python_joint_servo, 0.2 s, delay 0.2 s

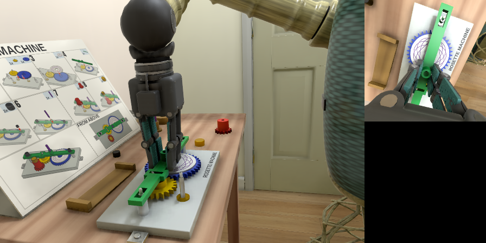R joints 116 -2 78 105 -67 -73 6, 486 292 59, 0 -2 -100, -100 -8 1, 21. Torso joints 439. Camera 272 726 268, 36 -89 -29, -93 -35 -8
arm.servo_j([2.024, -0.043, 1.360, 1.827, -1.163, -1.269, 0.101])
arm.gripper.move(0.021)
torso.move(0.439)

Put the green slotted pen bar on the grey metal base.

arm.servo_j([2.022, -0.041, 1.357, 1.829, -1.165, -1.263, 0.101])
arm.gripper.move(0.012)
